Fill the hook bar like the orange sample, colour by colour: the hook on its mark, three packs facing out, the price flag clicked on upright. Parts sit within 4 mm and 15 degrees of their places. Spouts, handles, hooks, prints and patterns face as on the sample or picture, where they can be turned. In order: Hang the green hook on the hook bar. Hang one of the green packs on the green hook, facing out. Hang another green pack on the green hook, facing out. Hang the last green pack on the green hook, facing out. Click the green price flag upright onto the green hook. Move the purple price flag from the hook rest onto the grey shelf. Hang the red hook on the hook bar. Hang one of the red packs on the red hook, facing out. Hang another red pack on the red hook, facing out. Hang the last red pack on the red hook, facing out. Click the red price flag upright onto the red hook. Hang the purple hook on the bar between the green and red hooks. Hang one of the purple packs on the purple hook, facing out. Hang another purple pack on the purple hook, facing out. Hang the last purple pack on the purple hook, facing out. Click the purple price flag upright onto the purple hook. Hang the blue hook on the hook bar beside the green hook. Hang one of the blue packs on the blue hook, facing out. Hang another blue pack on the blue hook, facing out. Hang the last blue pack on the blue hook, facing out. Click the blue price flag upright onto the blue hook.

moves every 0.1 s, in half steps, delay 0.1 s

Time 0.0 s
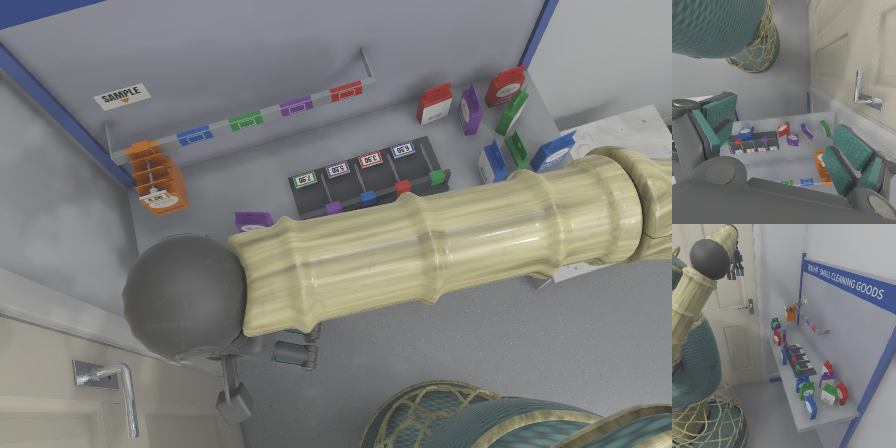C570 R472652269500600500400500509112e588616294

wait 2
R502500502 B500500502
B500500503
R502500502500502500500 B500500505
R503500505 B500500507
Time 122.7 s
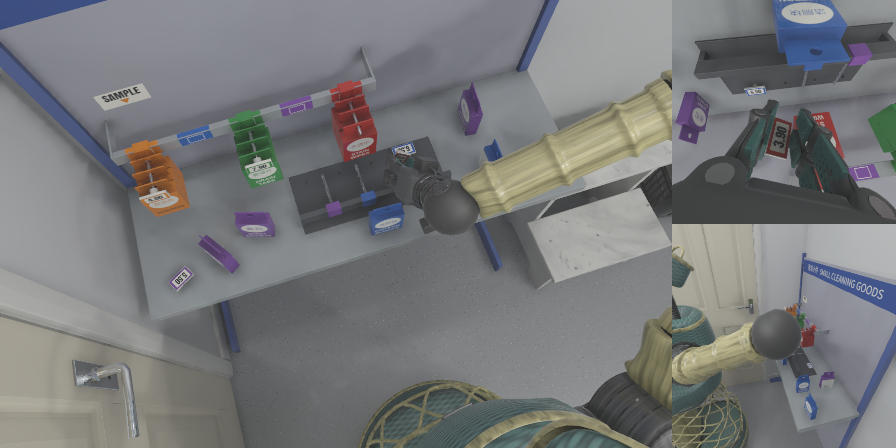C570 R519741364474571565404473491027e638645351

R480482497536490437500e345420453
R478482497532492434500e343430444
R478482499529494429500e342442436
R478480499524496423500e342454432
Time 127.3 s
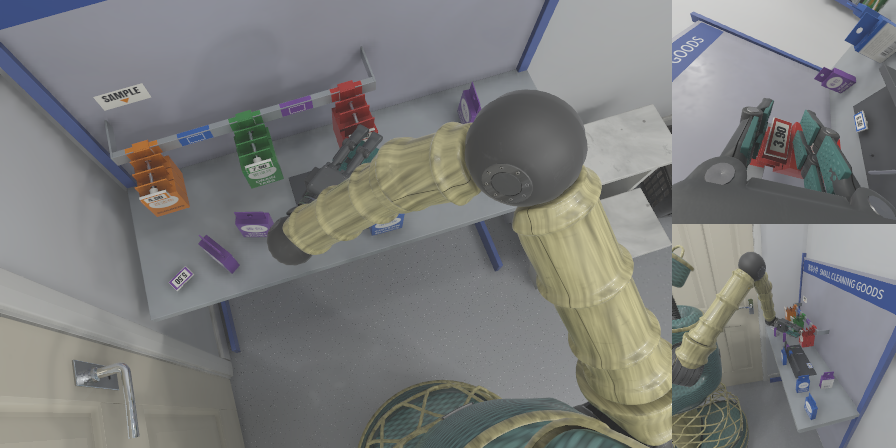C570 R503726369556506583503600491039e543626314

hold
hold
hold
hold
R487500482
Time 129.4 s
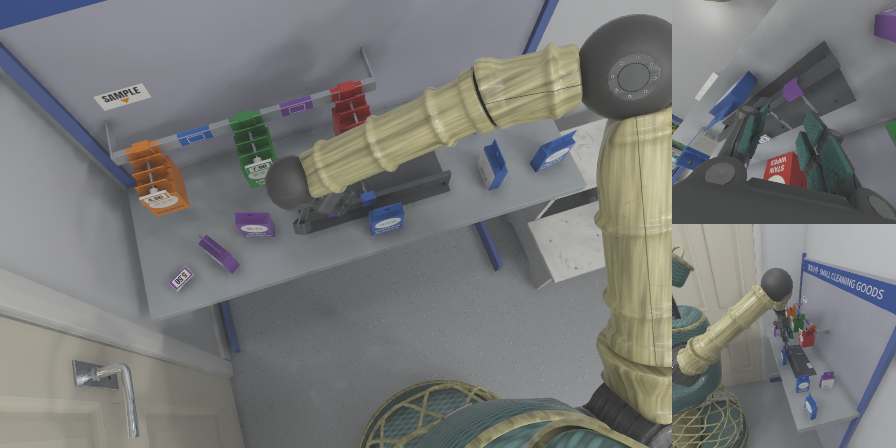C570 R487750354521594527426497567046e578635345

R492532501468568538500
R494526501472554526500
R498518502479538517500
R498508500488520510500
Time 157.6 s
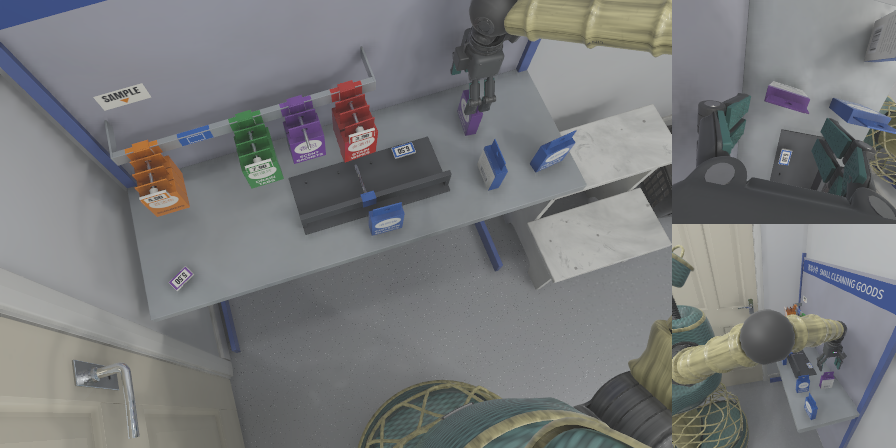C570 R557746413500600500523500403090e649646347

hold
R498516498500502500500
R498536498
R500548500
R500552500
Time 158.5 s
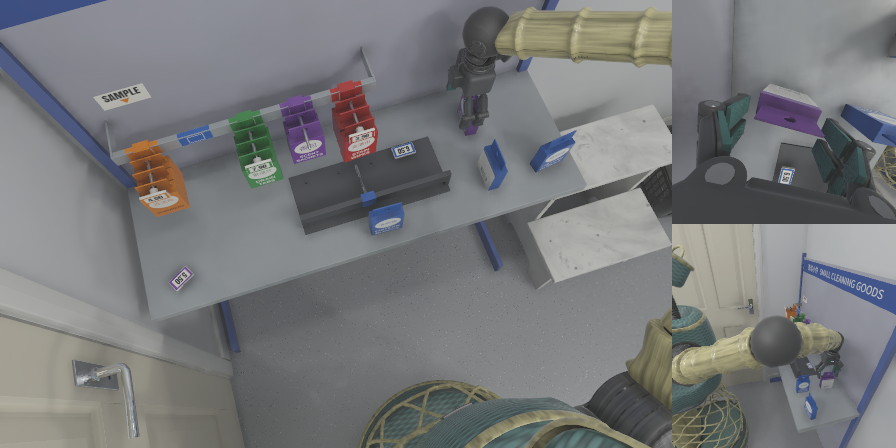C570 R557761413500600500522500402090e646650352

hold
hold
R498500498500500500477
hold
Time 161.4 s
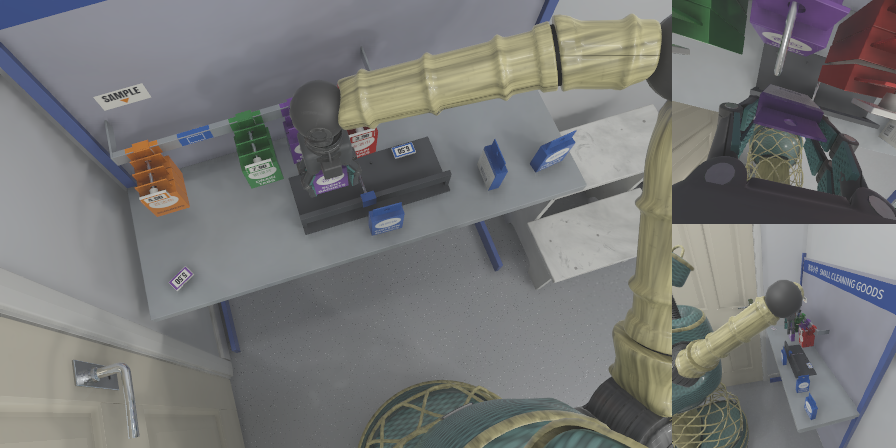C570 R484732356501600500595499531069e600641353

R489498504
hold
hold
hold
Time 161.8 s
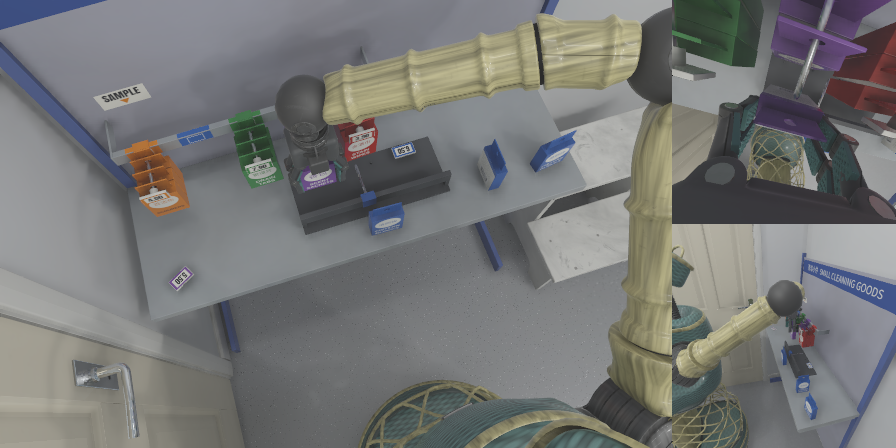C570 R480731358500600500595500531069e596641353

hold
hold
hold
R502500500
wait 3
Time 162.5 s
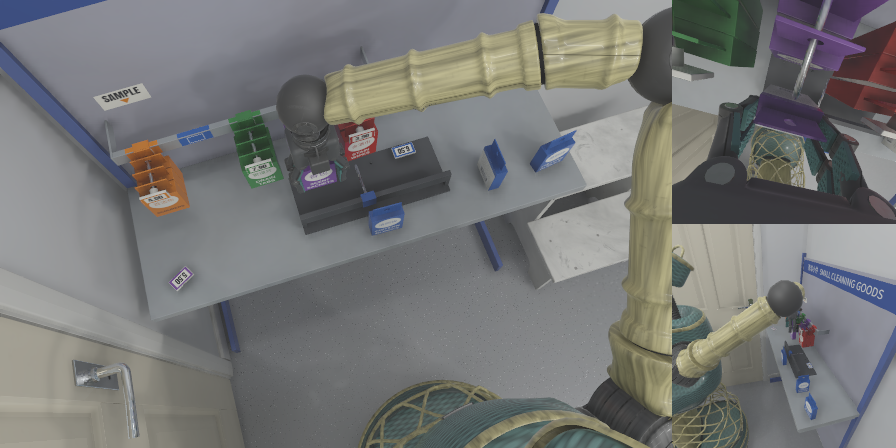C570 R481731358500600500595500531069e597642353

R495502509498498500500
R493504519
R492504523
R493500521
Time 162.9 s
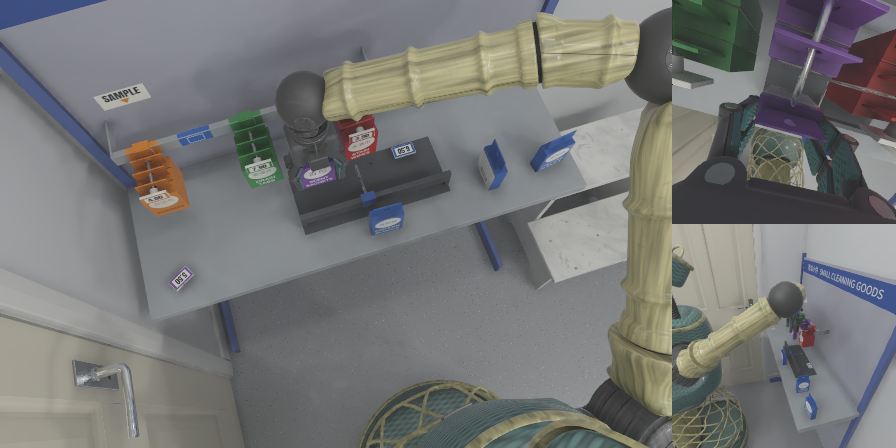C570 R480732360500600499595500532069e596643354

R491498519
R491498521
R493502521
R496504516
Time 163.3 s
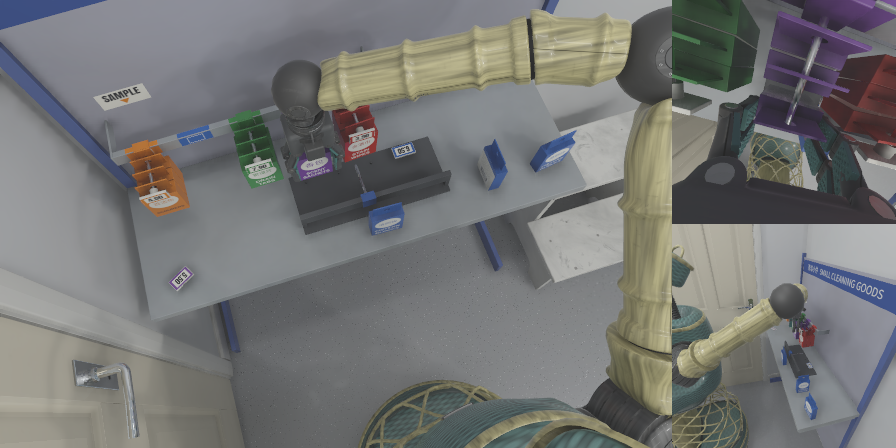C570 R478732365500600499595500532069e595644355

R497502510
hold
hold
hold
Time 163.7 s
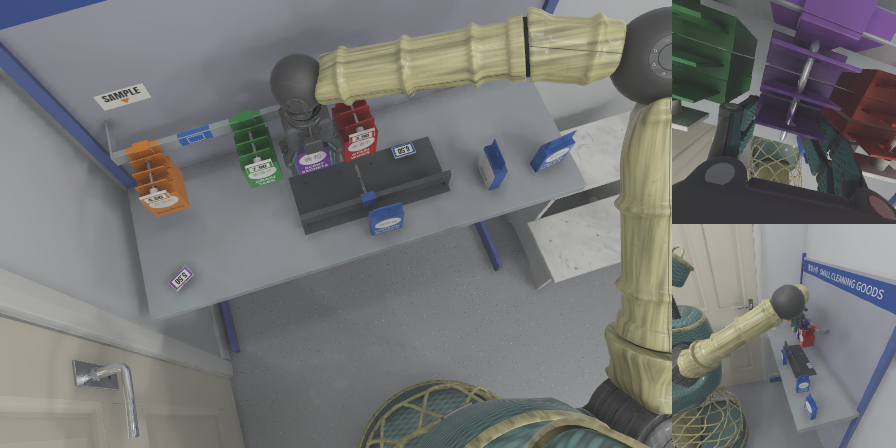C570 R477732367500600499595500532069e594645356

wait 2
R500500502
hold
R498500500498500498513
hold
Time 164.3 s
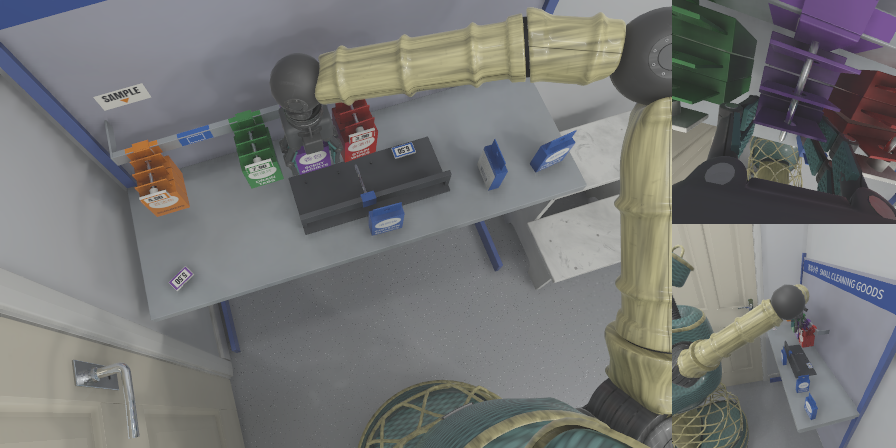C570 R477732368500600499595500532069e594645356

R498500500500500500500
hold
hold
hold
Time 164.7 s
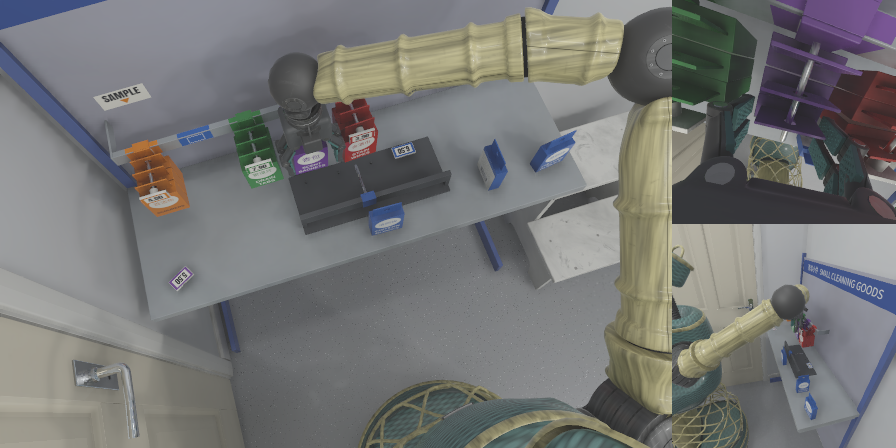C570 R477732368501600498595500532082e593646356

hold
hold
R500476498
R500452498
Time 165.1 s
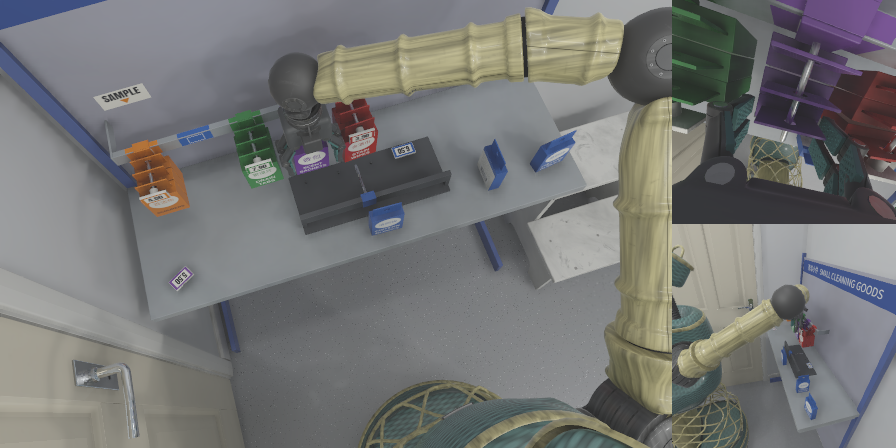C570 R477732368501600498595500532082e593646356

R501432496502496502500
R497422491504490503500
R488420472507468505500
R475428450511444510500
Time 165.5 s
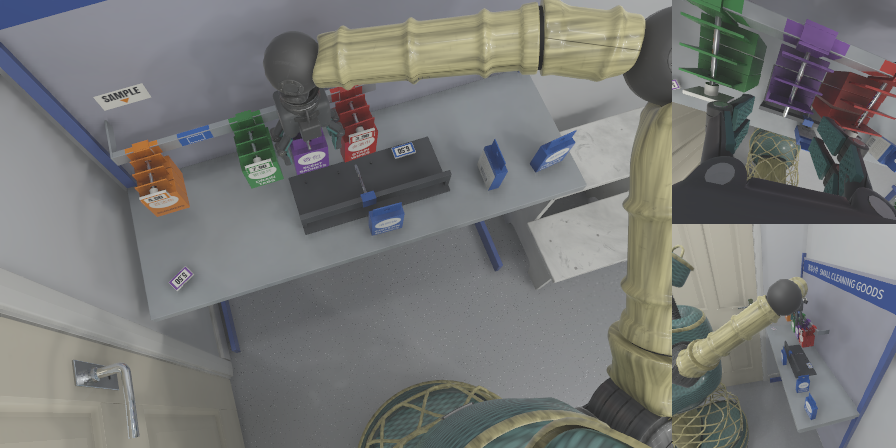C570 R477717366499600500593501538082e595641353

R461452438515428510500
R449484436517420509480
R436510438518418505500
R432524439518418501500
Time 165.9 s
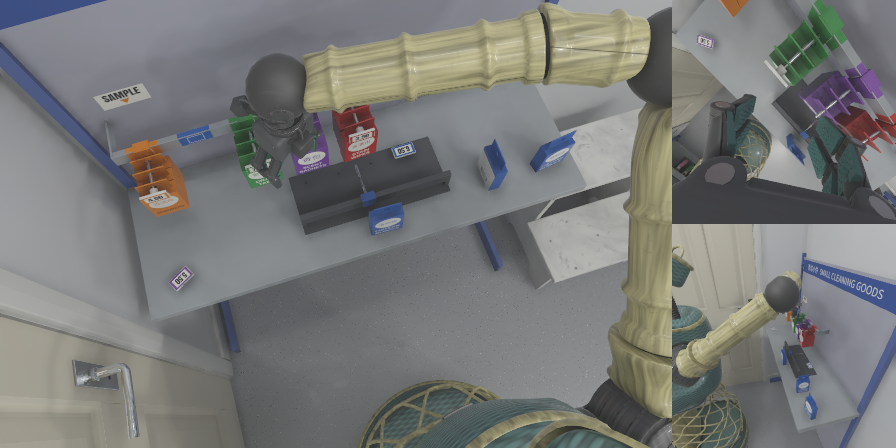C570 R467709353490599509558499582070e594639351

R432532441518416499500
R431538445518416499500
R432544451519418497500
R434550456519420495500
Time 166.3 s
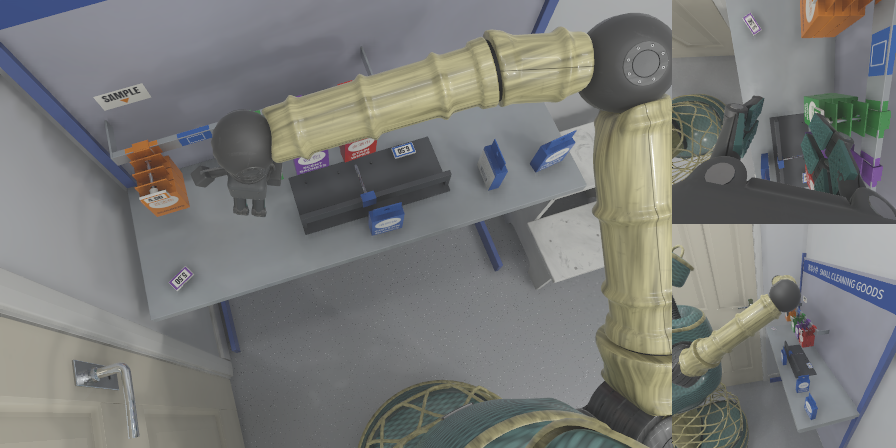C570 R452716340484598514498485599062e581644352

R434554458519418493500
R433556460522418491500
R435558462522418491500
R439560465524418491500
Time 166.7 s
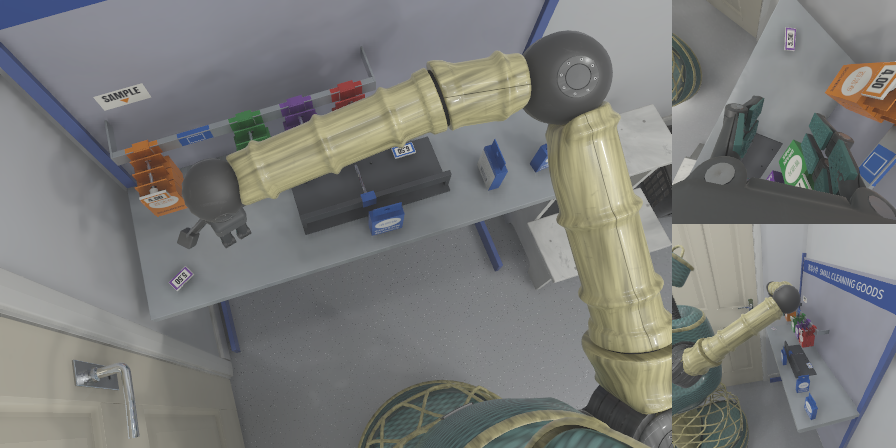C570 R437728331480596518440474575062e566652353

R442562469524418489500
R444562471524418489500
R443564473526418490500
R445564474528418488500
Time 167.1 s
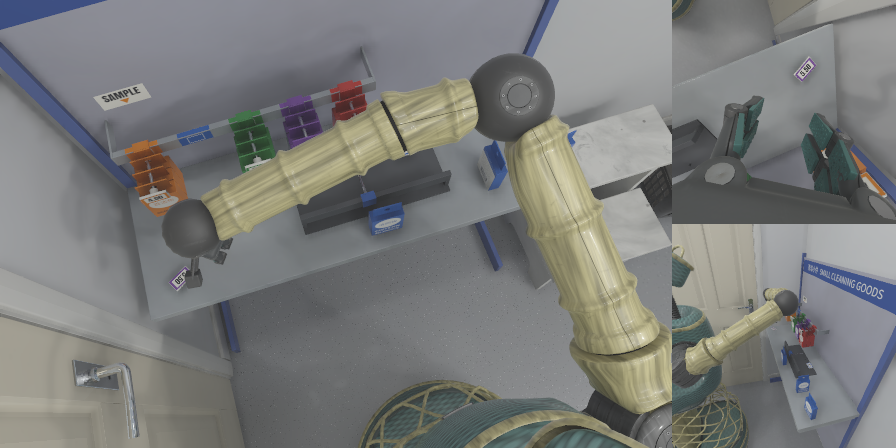C570 R424742324476595521406472520062e551661352

R447566476530420486500
R449566478530420486500
R450564480530422488500
R454560483530428488500
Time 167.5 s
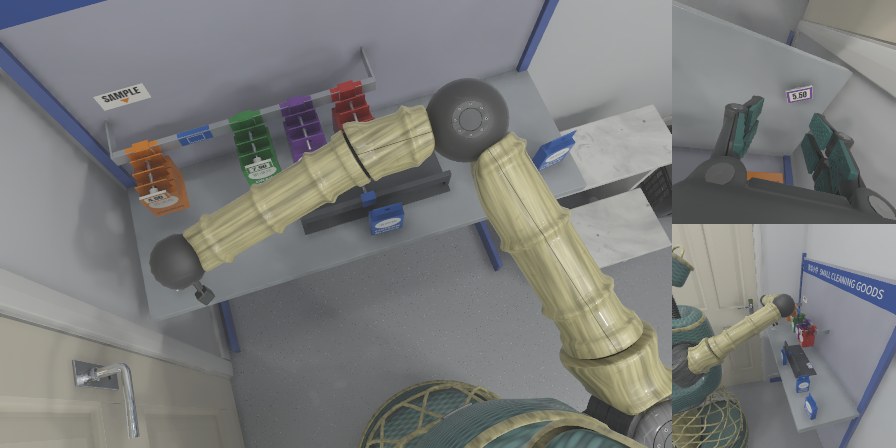C570 R413757319472592525411485456062e538669349

R466548487526446490500
R475532490517464494500
R488514496509480497500
R498504500
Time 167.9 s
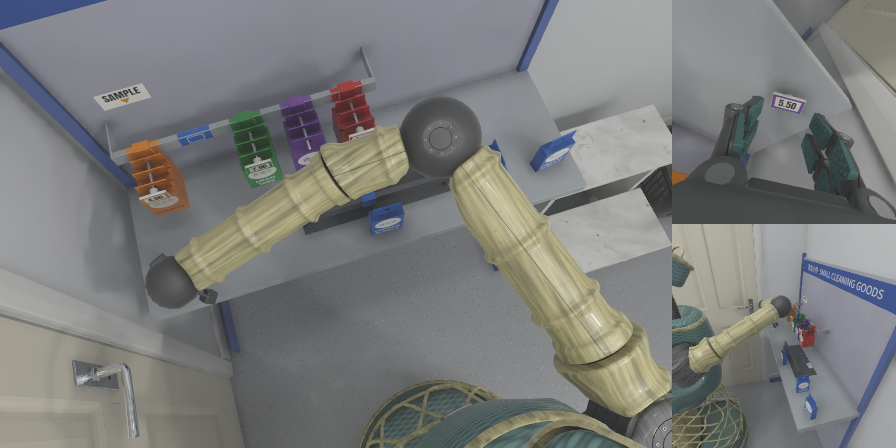C570 R405766316467590529433500426062e530674345

hold
hold
hold
R495516505
R489534508
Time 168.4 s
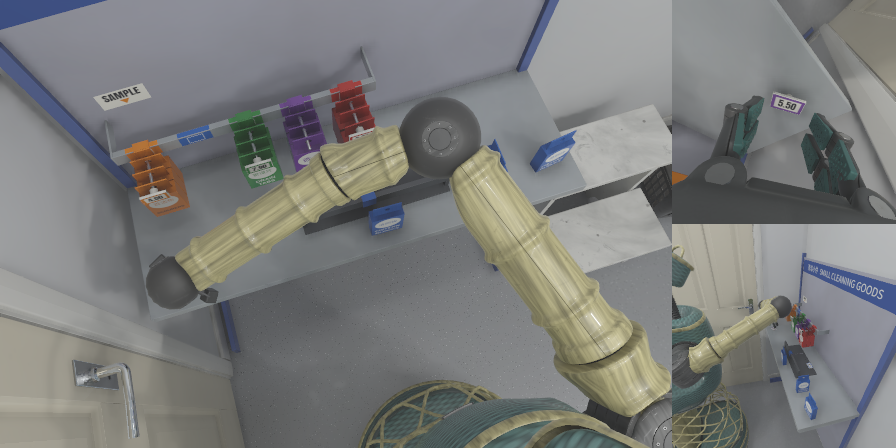C570 R405766317467590529434500425062e529674344

R484542512
R486538512
R493524509
R496510501
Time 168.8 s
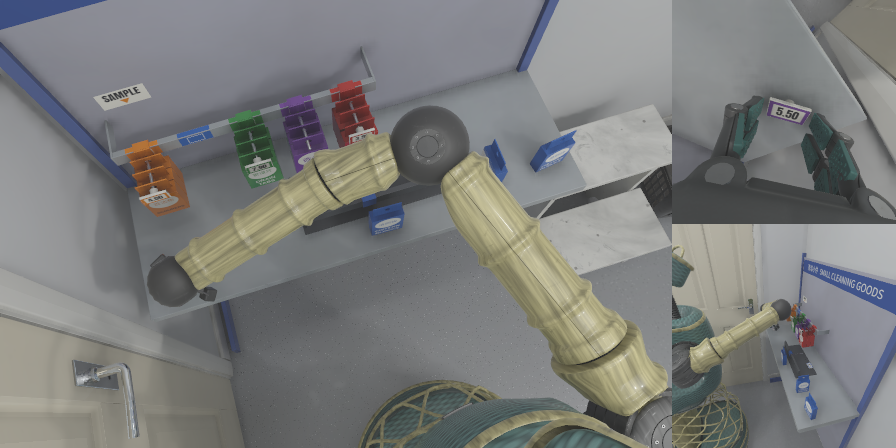C570 R402775319467590529434500425062e526680344

R498502500
hold
R500498500502500500460
R500498500502500500460
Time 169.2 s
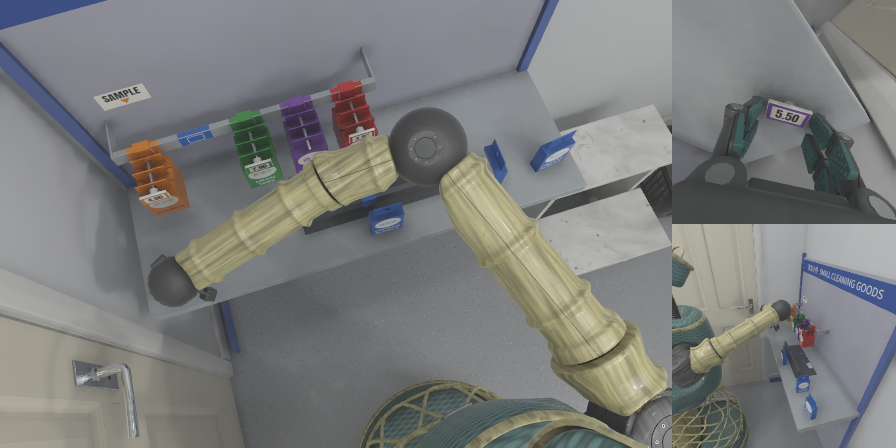C570 R402776319467590529434500425062e526681344

R500500500500500500460
R500500500500500500460
R500500500500500500490
R500500500500500500490
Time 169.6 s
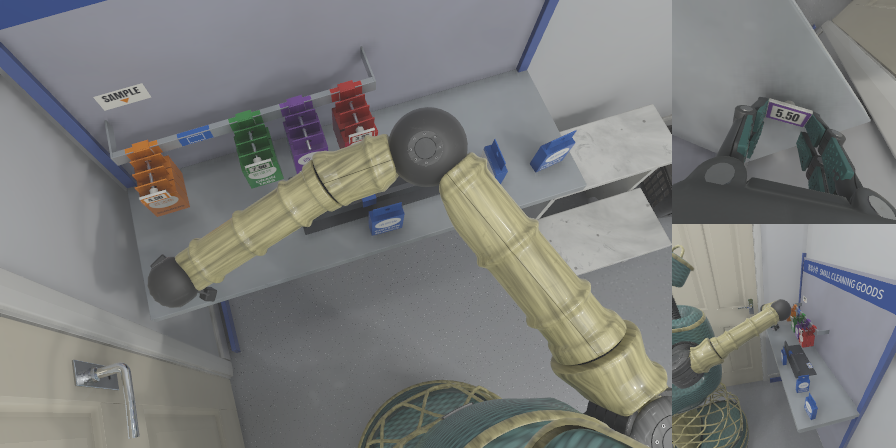C570 R402775319467590529434500425049e526680344

R500500500500500500490
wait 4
R500480500
R502460500500502502500
R512454504497514506500
R523460508495530509500
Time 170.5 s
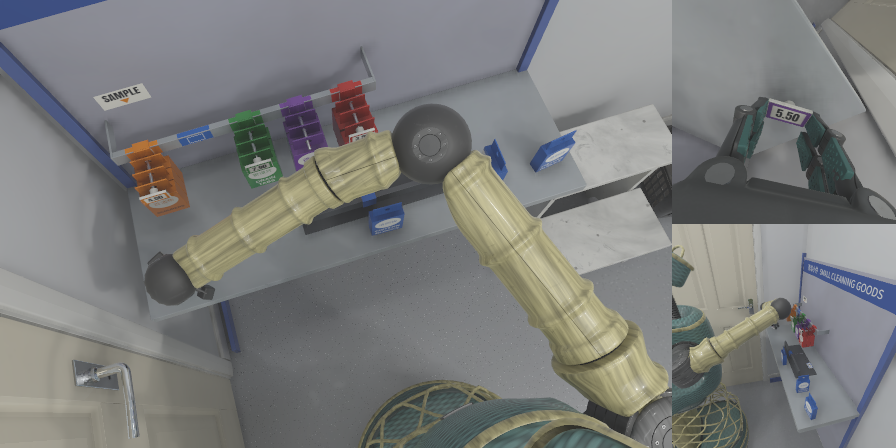C570 R402770319466589530433499426049e527678344

R540458518491550519500e536468514
R555452524488566527500e550464520
R563452526487574532500
R565454526487576534500
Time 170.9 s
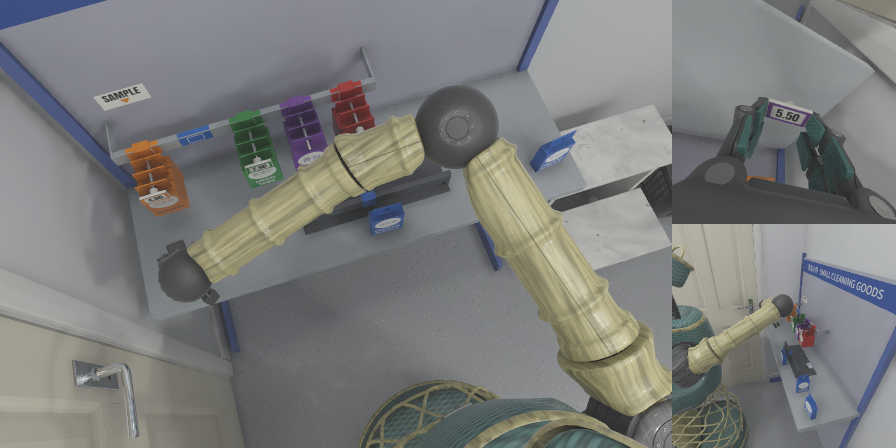C570 R412760324466586537410482460049e535671347

R565460526486576536500
R567464528486576540500
R569468528487576545500e551484522
R569470528489574547500e551492524
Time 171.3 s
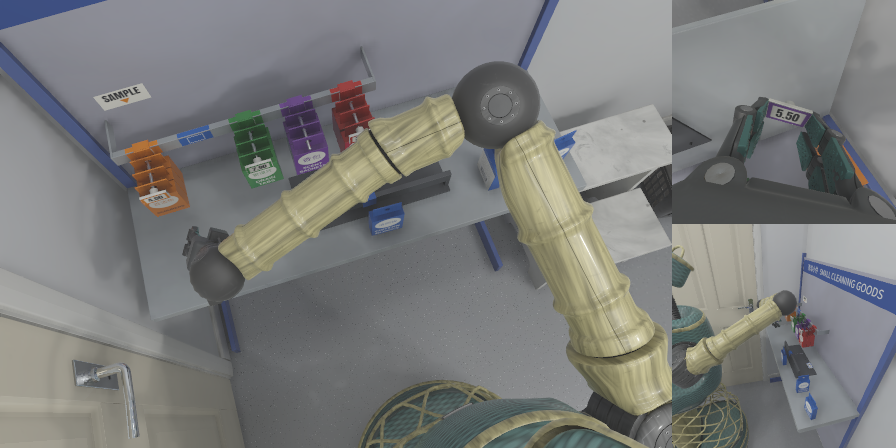C570 R427751330465580549413453516049e547663350

R569476528489572549500e549496524
R569478528488572551500e547502523
R568478530490570555500e549508525
R568480530489566557500e548516527
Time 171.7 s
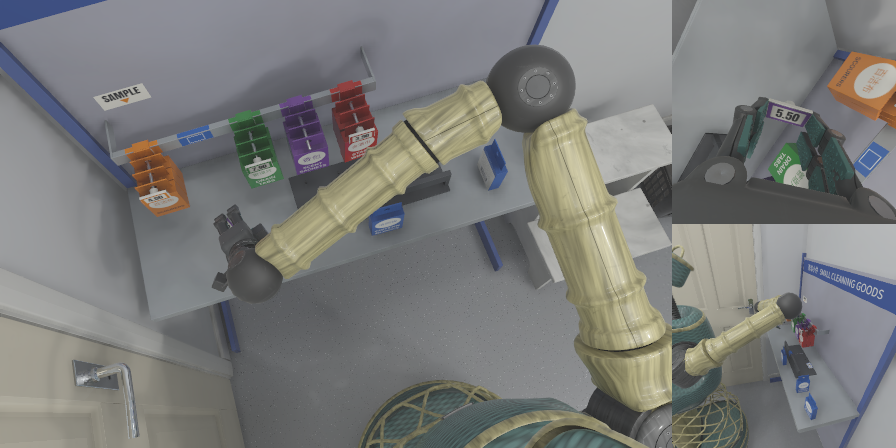C570 R442746336466572561458430558049e559662356

R566480530491564559500e550522532
R566480532491562561500
R565480536490560565500
R565478536492558568500
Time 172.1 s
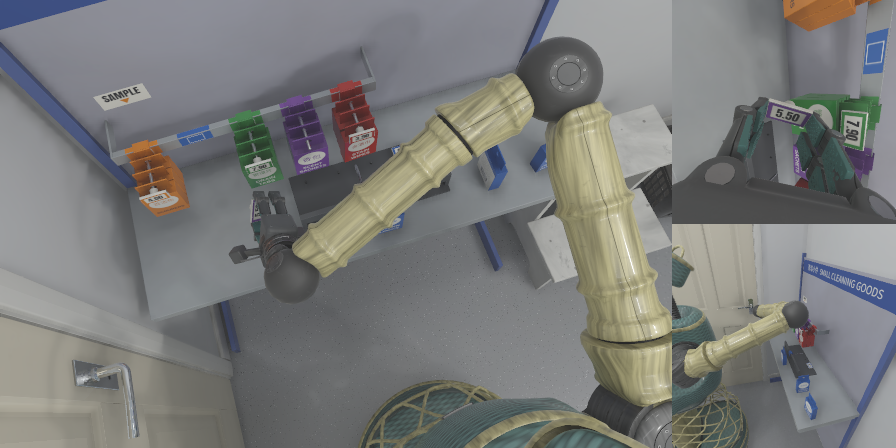C570 R457741343467561572523431569049e570666363

R563474538492556570500
R561472537492552570500
R561472537492548570500e558550529
R557474535494544568500e556556529
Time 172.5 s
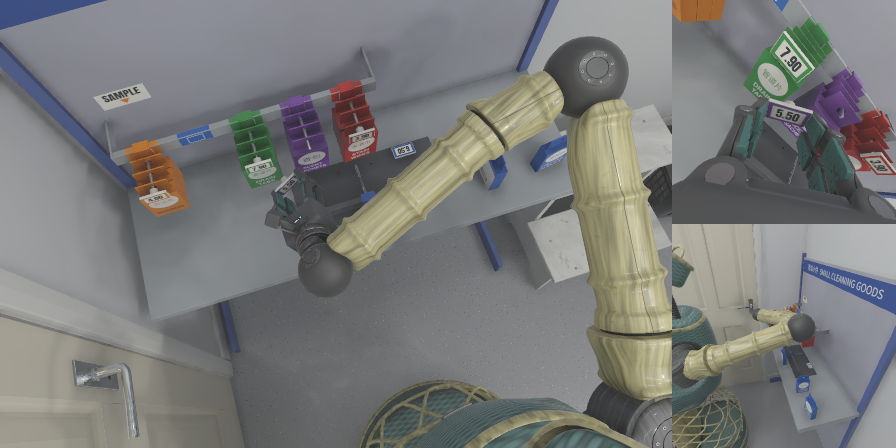C570 R471735351469549581577463552049e583675369

R546480529496534556500e544532517
R531486521496524540500e528490500
R517490509499512522500e515478494
R506496503501504508500e505490497
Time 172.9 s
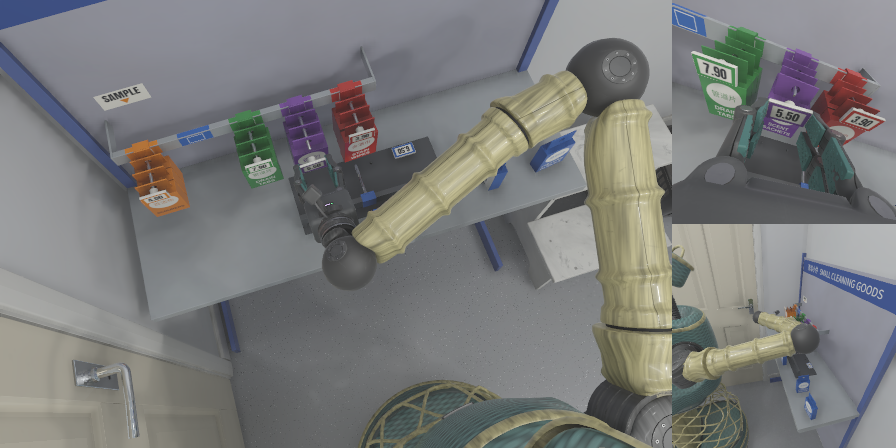C570 R480731357471541587595498532049e594680373

R500500502500502502500
hold
hold
hold
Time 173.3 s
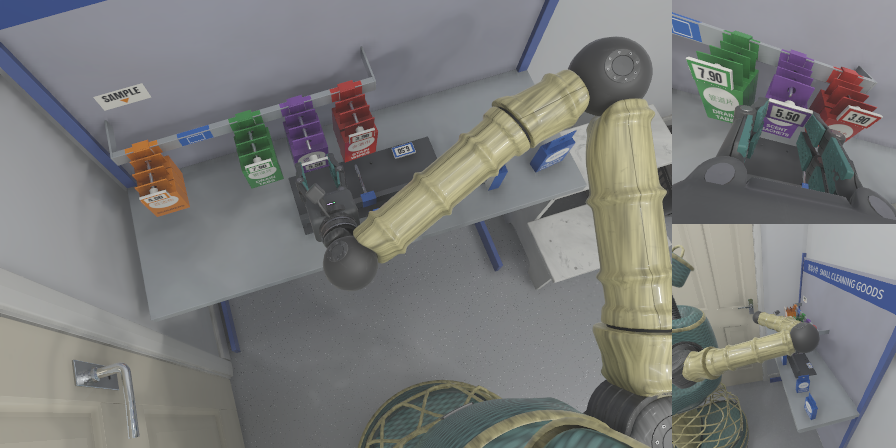C570 R480731357471540587595500531049e594679372

hold
R500500500
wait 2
R500500502
R497498506
R497494508
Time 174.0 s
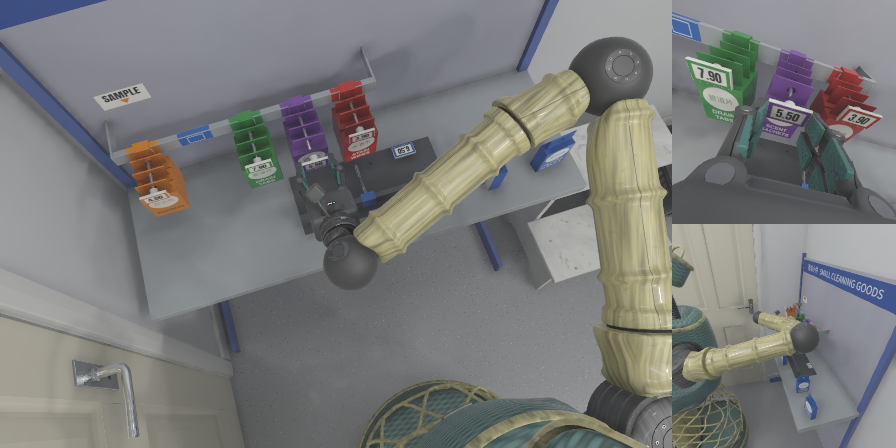C570 R480731357471540587595500531049e594679372

R497494510498500500500
R497496510
R497498510
R497498510
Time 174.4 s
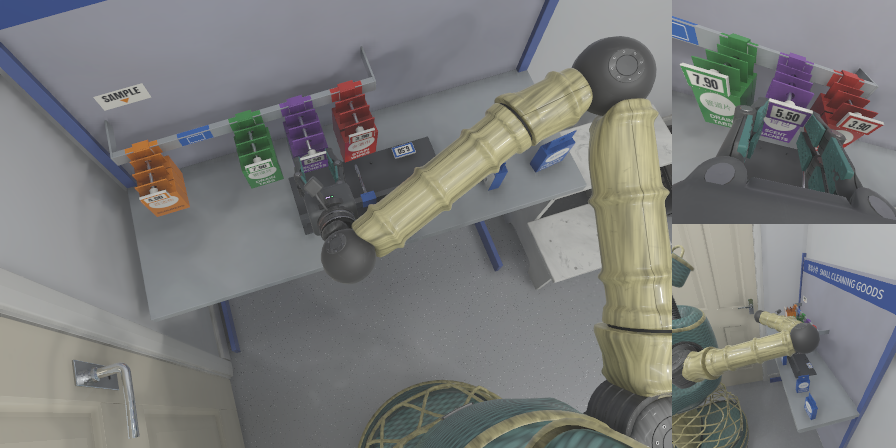C570 R480730359472541587595500531049e595679372

R497498510
R497500510
R496500512
R496500512
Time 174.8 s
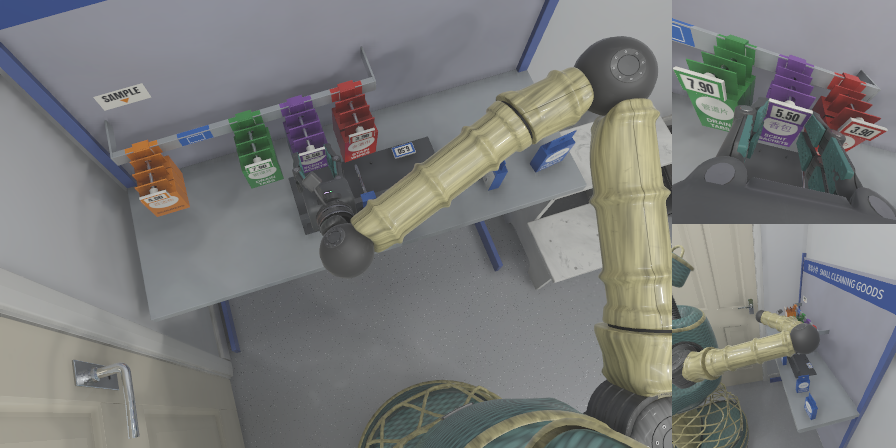C570 R479730362472541587595500531049e596679372

R497500508
R499500504
hold
hold
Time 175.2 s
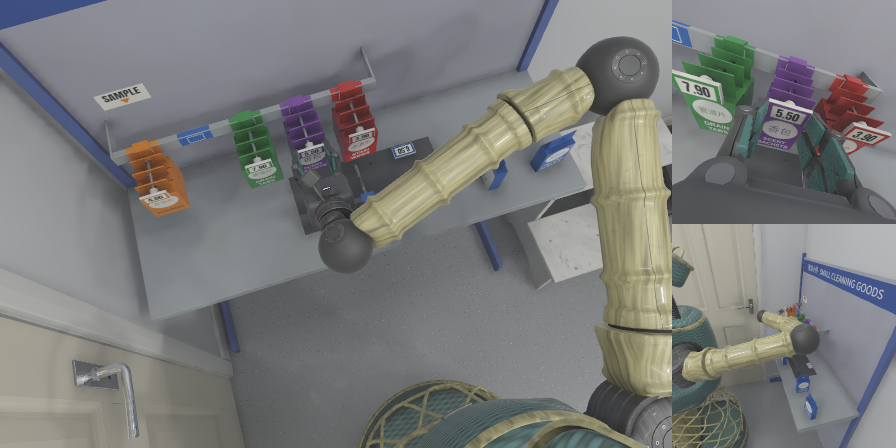C570 R478730363471541586595500532049e597679373

R498498500
R498496498
R499496496
hold
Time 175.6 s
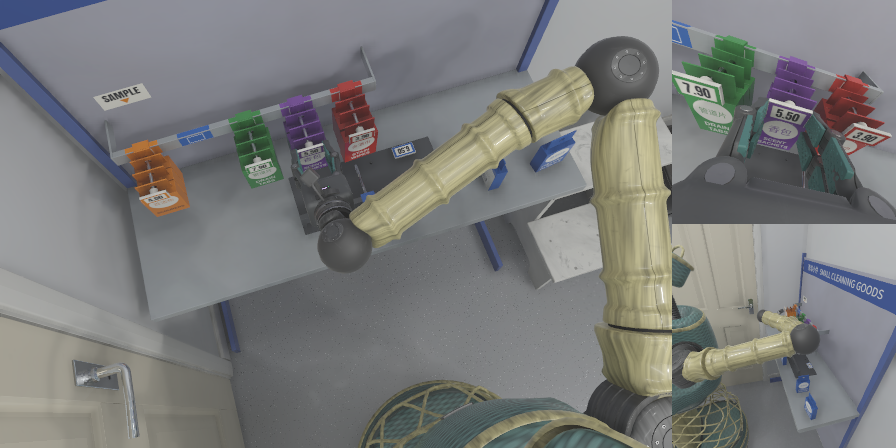C570 R478729363472542586595500531049e597679372

R501498496
hold
hold
R501500496502500500512
R500502498
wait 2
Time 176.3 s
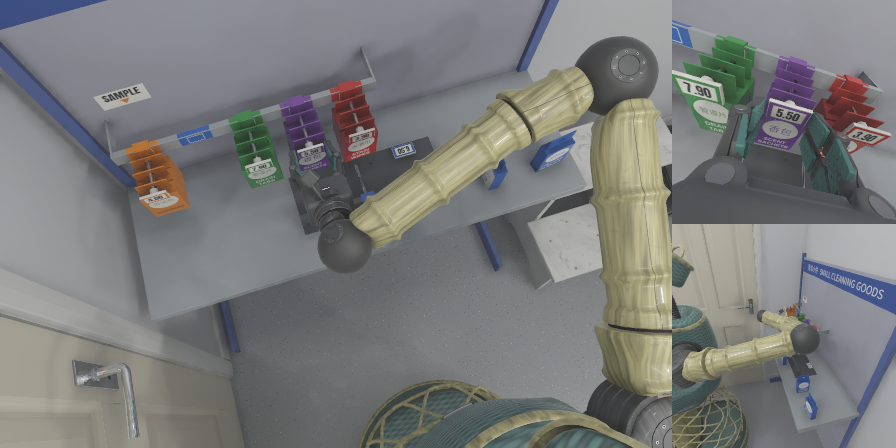C570 R478729363471541586595500531061e596679372

hold
hold
hold
R505490481
R514482462500500498500
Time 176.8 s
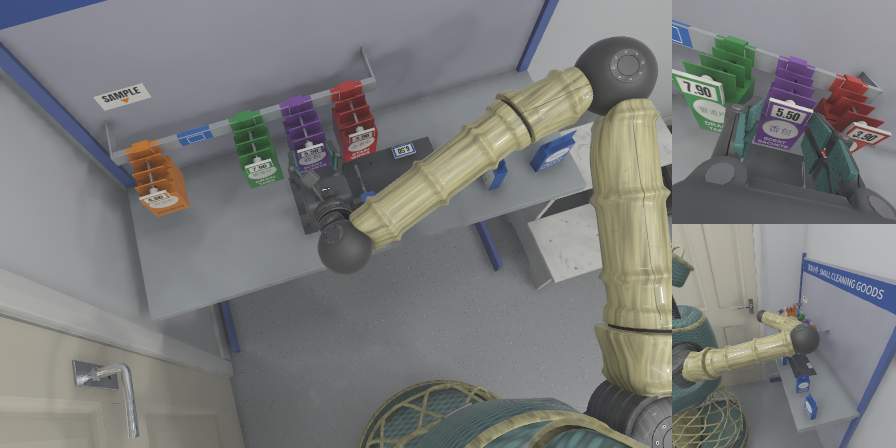C570 R478729362472541587595500531061e596679372

R523482457496494487500
R530488464490488472500
R536500475483478451500
R539512484478464434485
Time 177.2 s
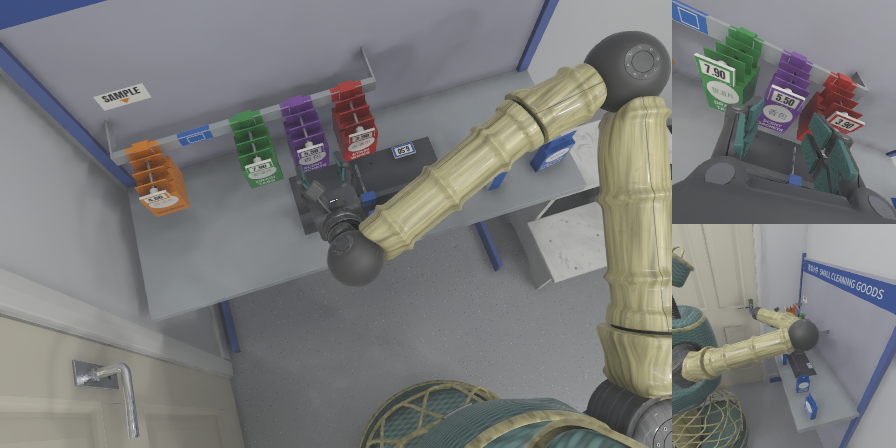C570 R484727354473550582592487538061e598674371

R537520495474454429500e563486495
R531530507472448431500e559502501
R526540518469444437500e552512504
R525544522470440443500e547522507
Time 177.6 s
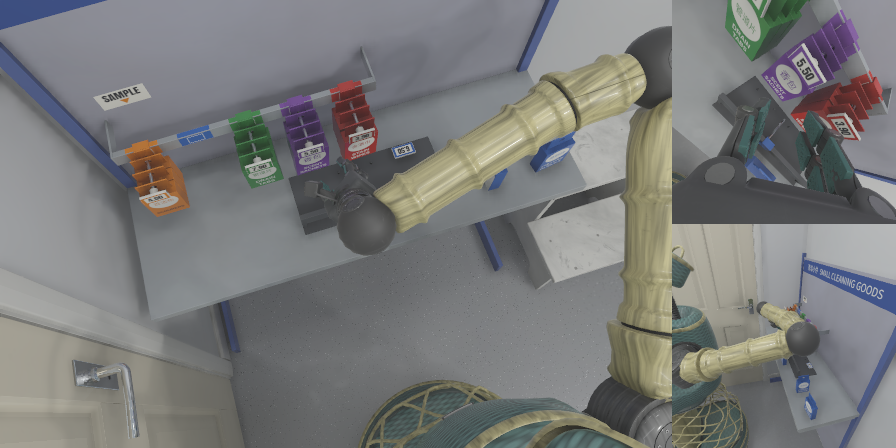C570 R491732354480576561556458571046e610670370

R527554524467438449500e541534510
R528562526464438454500e536548514
R531568525459438462500e536562517
R534572519454442469500
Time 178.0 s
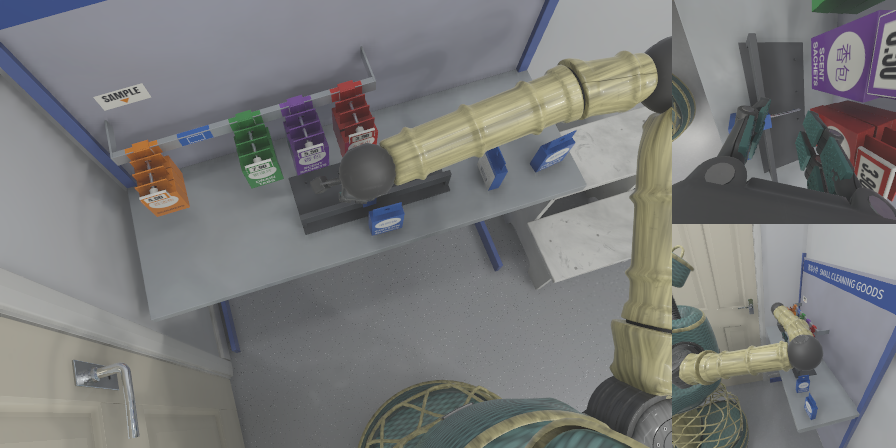C570 R497744359490594531502469595046e619678372

R533564511457456477500
R526550502464470484500
R514528498479484491500
R504510499492494497500
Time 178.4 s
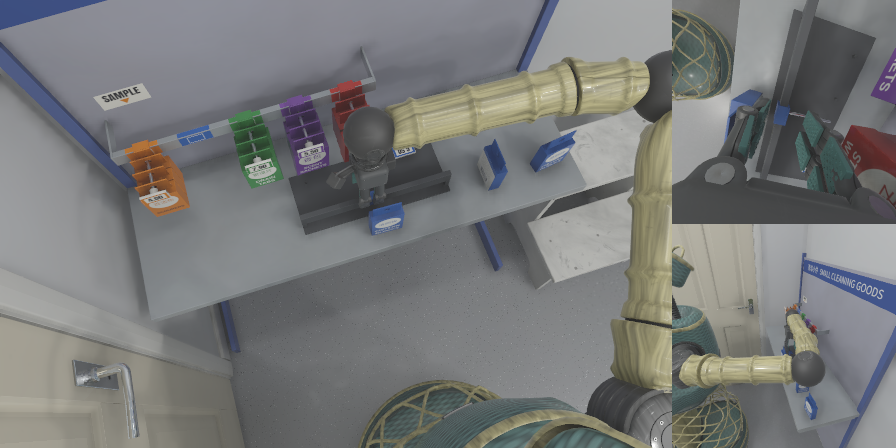C570 R504757361500600500470500595046e624690375

hold
R500500500500500500500
hold
hold
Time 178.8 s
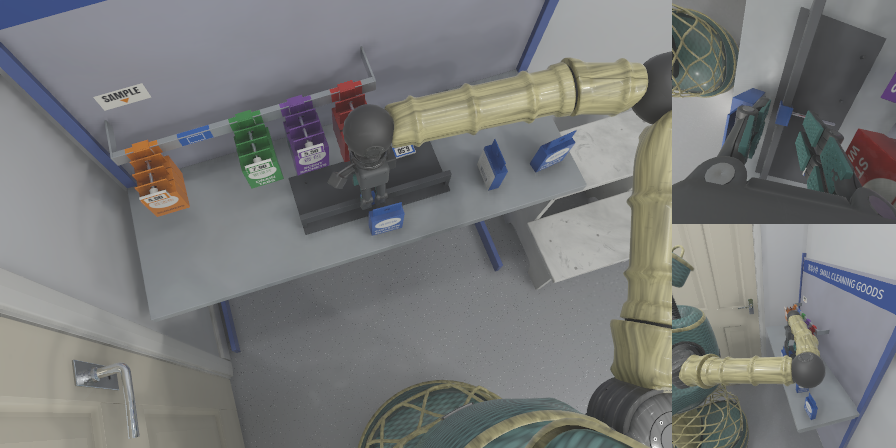C570 R504758361500600498469502595046e624692375

hold
hold
hold
R500500500500500500490
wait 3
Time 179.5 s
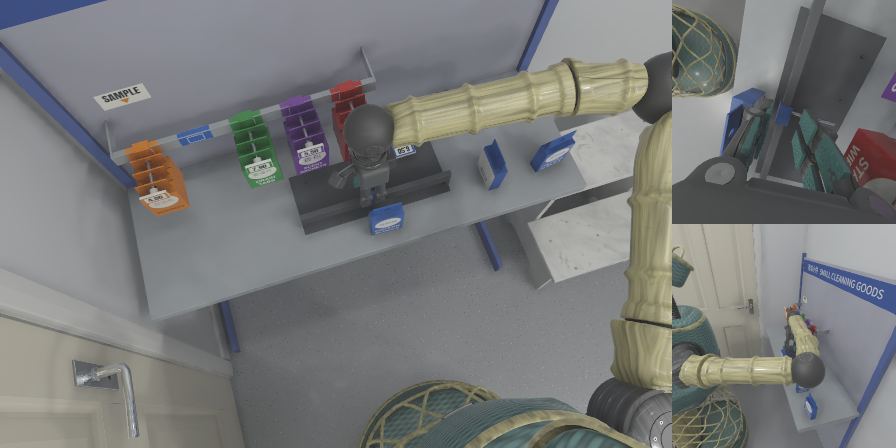C570 R504758361500600498469502595036e624692375

R498504498
R498518498498500500500
R499530496
R500536498
R500532498
